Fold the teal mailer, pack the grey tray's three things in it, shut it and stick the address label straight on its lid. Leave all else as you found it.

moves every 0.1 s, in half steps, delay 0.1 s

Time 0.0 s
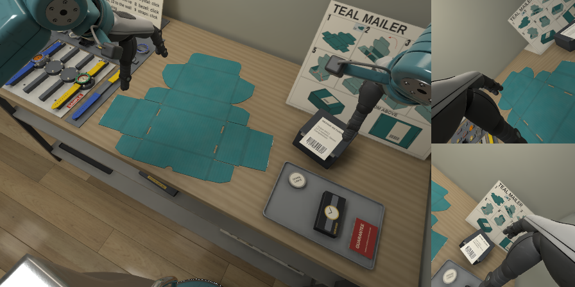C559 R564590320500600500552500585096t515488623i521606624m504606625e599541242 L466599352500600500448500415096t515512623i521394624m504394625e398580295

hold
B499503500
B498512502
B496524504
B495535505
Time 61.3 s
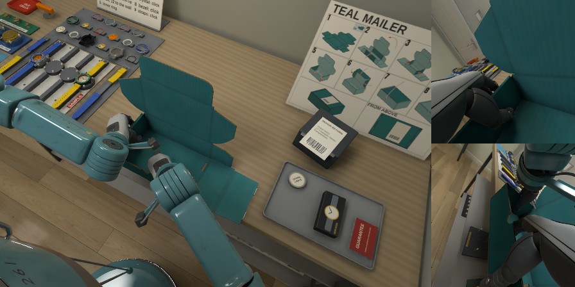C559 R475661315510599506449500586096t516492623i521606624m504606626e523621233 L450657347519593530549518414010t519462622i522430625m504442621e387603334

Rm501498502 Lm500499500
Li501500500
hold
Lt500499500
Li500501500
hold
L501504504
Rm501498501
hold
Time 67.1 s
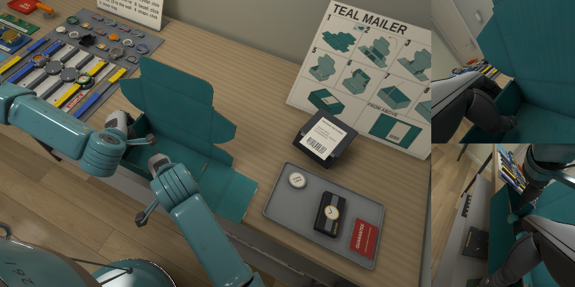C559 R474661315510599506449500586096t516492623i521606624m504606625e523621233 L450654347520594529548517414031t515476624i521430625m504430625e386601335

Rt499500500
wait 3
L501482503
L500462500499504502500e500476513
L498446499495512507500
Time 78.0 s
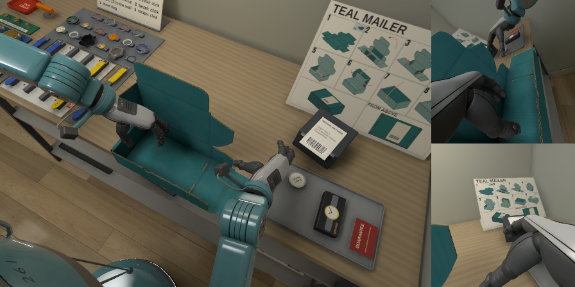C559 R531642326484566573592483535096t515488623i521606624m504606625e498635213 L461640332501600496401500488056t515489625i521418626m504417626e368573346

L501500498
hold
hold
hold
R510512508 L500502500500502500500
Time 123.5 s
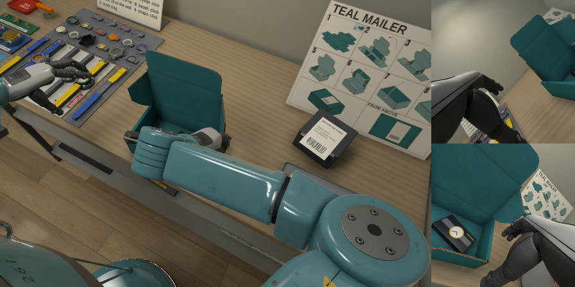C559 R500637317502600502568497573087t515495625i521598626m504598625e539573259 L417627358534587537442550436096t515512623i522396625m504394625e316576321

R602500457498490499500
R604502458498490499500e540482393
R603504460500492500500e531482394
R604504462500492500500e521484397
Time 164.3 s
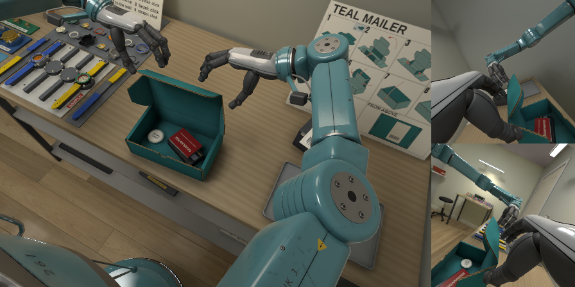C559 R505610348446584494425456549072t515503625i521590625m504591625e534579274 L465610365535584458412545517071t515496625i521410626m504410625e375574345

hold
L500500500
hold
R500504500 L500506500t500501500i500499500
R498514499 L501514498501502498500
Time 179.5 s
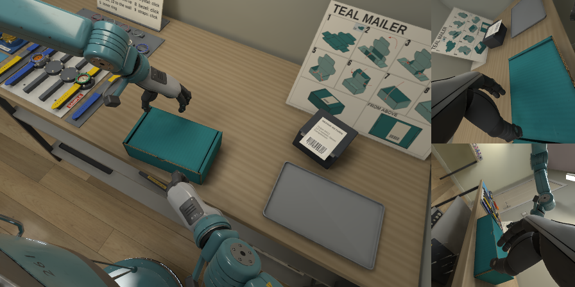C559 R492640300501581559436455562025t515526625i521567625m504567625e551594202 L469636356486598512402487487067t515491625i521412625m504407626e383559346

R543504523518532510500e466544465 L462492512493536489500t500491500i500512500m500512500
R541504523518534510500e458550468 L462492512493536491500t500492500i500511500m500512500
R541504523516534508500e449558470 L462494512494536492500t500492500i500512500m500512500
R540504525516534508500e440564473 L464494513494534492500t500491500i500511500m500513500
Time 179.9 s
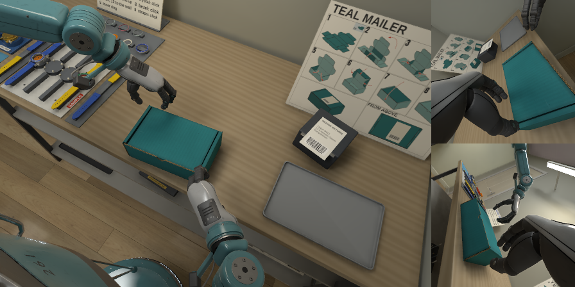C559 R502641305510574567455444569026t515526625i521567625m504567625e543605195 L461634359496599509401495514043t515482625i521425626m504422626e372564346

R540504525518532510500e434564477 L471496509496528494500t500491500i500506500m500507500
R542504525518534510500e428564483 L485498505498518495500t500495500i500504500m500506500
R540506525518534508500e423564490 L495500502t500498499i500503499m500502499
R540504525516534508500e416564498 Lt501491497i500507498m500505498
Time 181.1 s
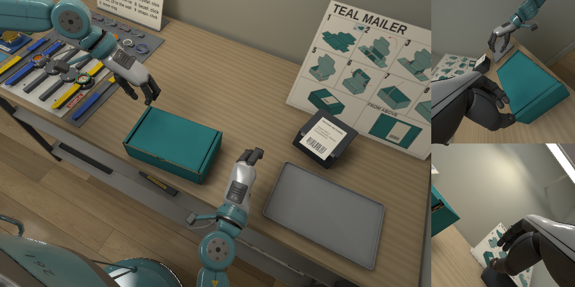C559 R529643321548554569518417553026t515526625i521567625m504567625e494636204 L456633360502600507405500531022t515472625i521435625m504435625e368567346

R545502524516532508500e514506551
R555504519514528507500e518504546
R568506511509518505500e530498534
R589508501503508503500e549490517
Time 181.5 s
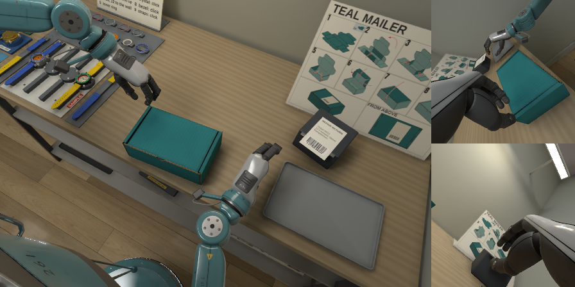C559 R538643325558550564532414539026t515526625i521567625m504567625e497637212 L456633360502600507405500531022t515472625i521435625m504435625e368568346

R593508494502504501500
R579506494
R551504494
R522502497
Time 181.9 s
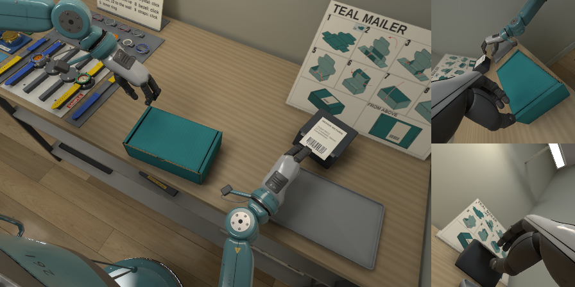C559 R556644325560549563535413535026t515526625i521567625m504567625e506635215 L457633360502600507405500531022t515472625i521435625m504435625e368567346

R504500499
hold
hold
R507502509
R516502520497498501500
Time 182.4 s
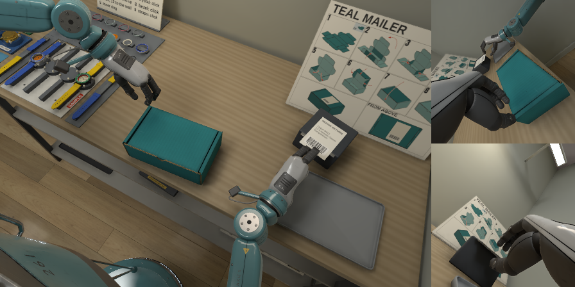C559 R559645325560550563535413535026t515526625i521567625m504567625e508634215 L456633360502600507405500531022t515472625i521435625m504435625e368567346

R527500533 L500500500
R534500535t500504500i500497500m500498500
R526500528t500506500i500495500m500496500
R516500516t500506500i500495500m500496500
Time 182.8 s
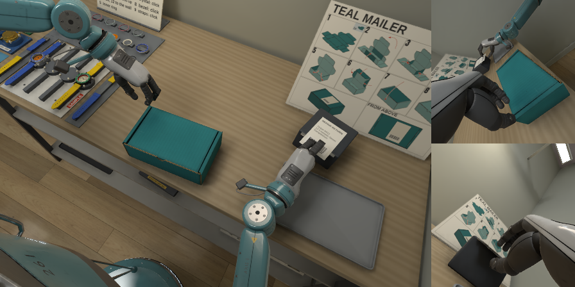C559 R564645331559550563535414537025t515527625i521567625m504567625e511633221 L456633360502600507405500531022t515472625i521435625m504435625e368567346

R506500506t500506500i500495500m500495500
Rt500505500i500495500m500495500
Rt500505500i500495500m500495500
Rt500505500i500495500m500495500
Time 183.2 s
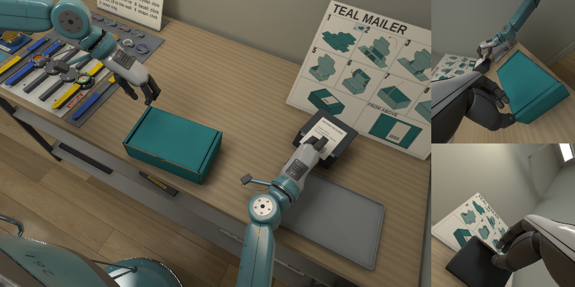C559 R566645333559551563535414537010t515535625i521559626m504561625e512633223 L456633360502600507405500531022t515472625i521435625m504435625e368567346

Rt500505500i500494500m500495500
Rt500506500i500494500m500495500
Ri500494500m500495500
Rt500502499i500499499m500497500
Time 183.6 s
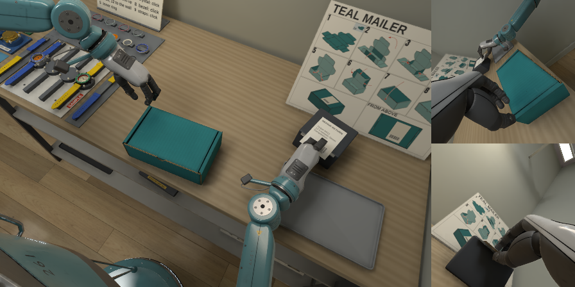C559 R566645333559550563535414537001t515539625i521555626m504555626e512633223 L456633360502600507405500531022t515472625i521435625m504435625e368567346

Rt500507498i500495498m500499499
Rt501511496i499493497m500498498
Rt501514496i499491497m500497498
Rt501511496i499490496
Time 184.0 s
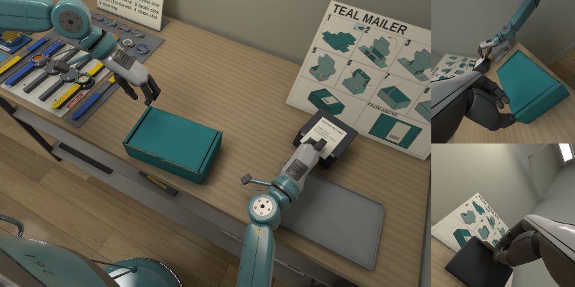C559 R566645333560550563535414537000t515541625i521555626m504555625e512633223 L456633360502600507405500531022t515472625i521435625m504435625e368567346

Rm500496498
hold
hold
R500492500
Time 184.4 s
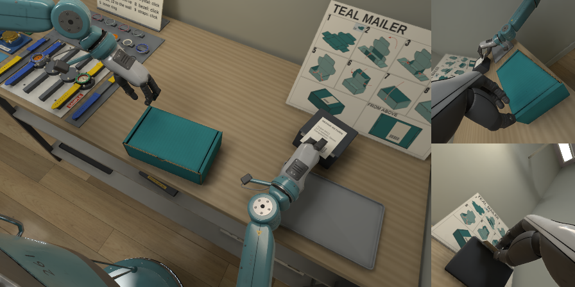C559 R566645333560550563534413536000t515542624i521554626m504555625e512633223 L456633360502600507405500531022t515472625i521435625m504435625e368567346

R500478500
R496458499
R491438495
R480422497
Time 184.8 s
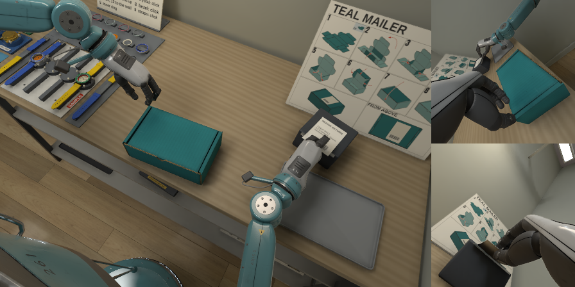C559 R566640333559551563535414537000t515542624i521553625m504554625e512633223 L457633360502600507405500531022t515472625i521435625m504435625e368567346

R466420505e506498500
R443440524e496502518
R420462535501498498500e476506532
R403478530501494498500e461512520
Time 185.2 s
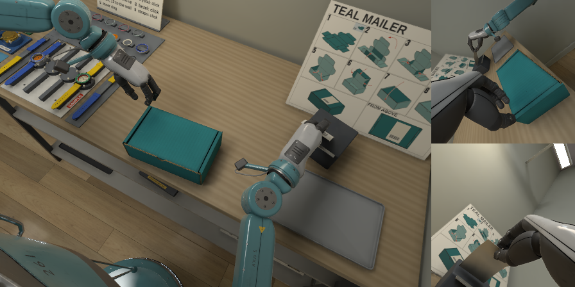C559 R557624336559551563535414537000t515542624i521553625m504554625e510634225 L457633360502600507405500531022t515472625i521435625m504435625e368567346

R396490512503490499500e458512500
R392500498502486501500
R391502496502484501500e475508481
R390504493501484498500e488506481
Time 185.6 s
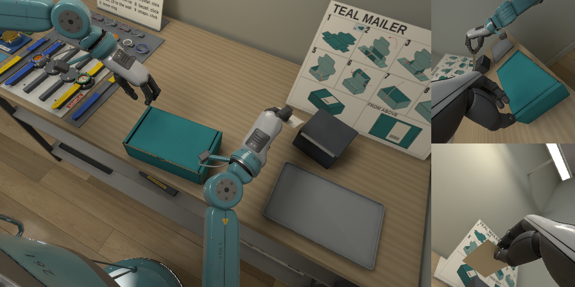C559 R534622338554550568531413539000t515542624i521553625m504554625e502636224 L456633360502600507405500531022t515472625i521435625m504435625e368567346

R390504493501484498500e481506483
R390504493503484499500e483504488
R390502493502484501500e489502494
R392504494500484500500e497500501
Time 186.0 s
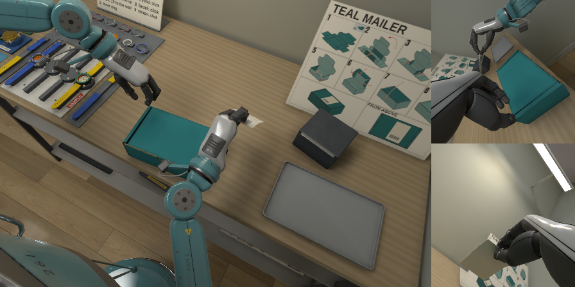C559 R510623337547548574526412541000t515542624i521553625m504554625e499637221 L456633360502600507405500531022t515472625i521435625m504435625e368567346

R392504494501484498500e494500506
R392504494501484498500e479504505
R394504493500484500500e467506503
R413504495500486500500
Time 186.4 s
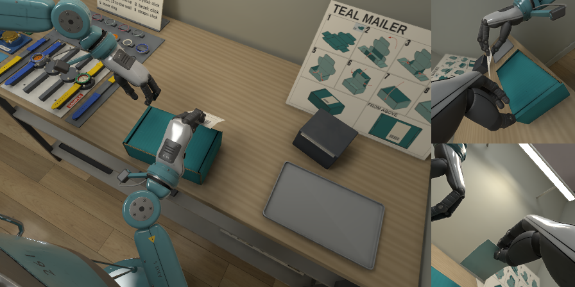C559 R487624335538548579520412543000t515542624i521553625m504554625e494638222 L456633360502600507405500531022t515472625i521435625m504435625e368568346

R437502497502490501500
R466500499
R490500499500498500500
R500500500
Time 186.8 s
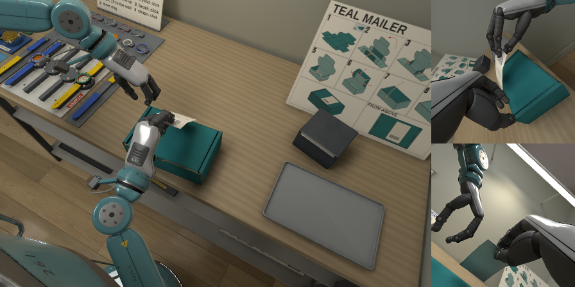C559 R475624335534547582518412544000t515542624i521553625m504554625e491638222 L456633360502600507405500531022t515472625i521435625m504435625e368567346

hold
hold
R498510499
R497522497501502503500
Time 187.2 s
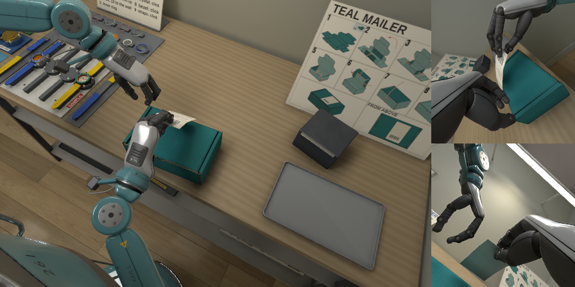C559 R475624335533547582518412544000t515542624i521553625m504554625e491638222 L456633360502600507405500531022t515472625i521435625m504435625e368567346

R494532494501504503500
R491538490501504503500
R492540487
R493540485 L503500497
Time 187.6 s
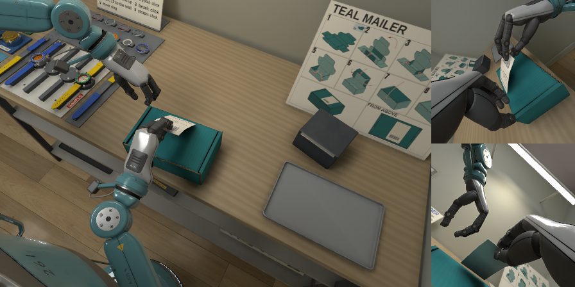C559 R473631333534547581520412543000t515542624i521553625m504554625e490638220 L456633360502600507405500531022t515472625i521435625m504435625e368567346

R495538485 L521502488
R495536485 L539504480499498502500
R496532488 L547504476497496501500
R498524493 L544504477500496500500
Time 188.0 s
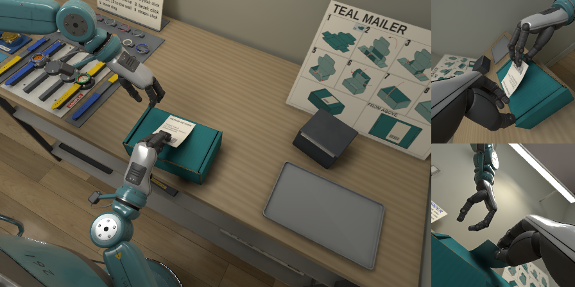C559 R472639330535547581520412542000t515542624i521553625m504554625e490638218 L462634358502600507405500530022t515472625i521435625m504435625e373568346

R499512497 L526504486
hold
hold
hold
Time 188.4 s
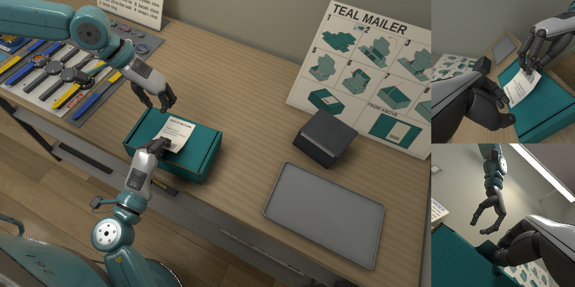C559 R472641329535547581520412543000t515542624i521553625m504554625e491638218 L466634355502600507404500528022t515472625i521435625m504435625e376568346

L520504490
L540510482
L560520474498500499500e559506495
L567528471
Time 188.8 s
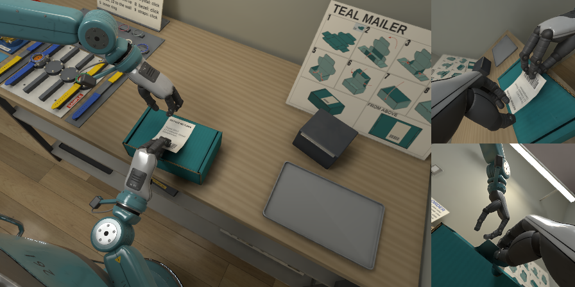C559 R472641329535547581520412543000t515542624i521553625m504554625e490638218 L474636352502600506404500529022t515472625i521435625m504435625e383569346

L551534475
L524540485
L506534494
L501524498
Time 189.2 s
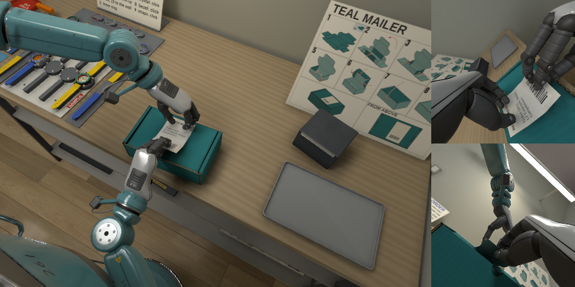C559 R472641329535547581520412543000t515542624i521553625m504554625e490638218 L481643348502600506404500528022t515472625i521435625m504435625e391573344

L498520499
L498520499500500500500t500501499i500497500m500498500
L498516499
L496510499t500501499i500496500
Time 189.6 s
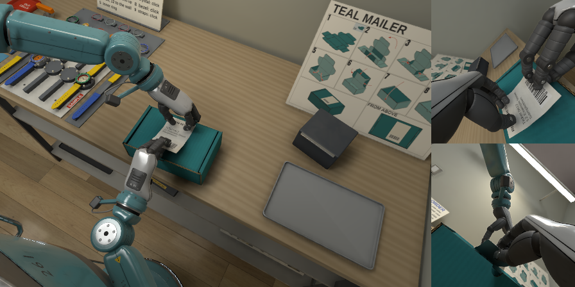C559 R472641329535547581520412542000t515542624i521553625m504554625e491638218 L481643348502600506404500528024t515473624i521435625m504434625e391573344

L495496496i500496501
L493484489i500496501m500499500
L490480475
Rt501508497m500496498 L485490463t500500501i500501500e485474505
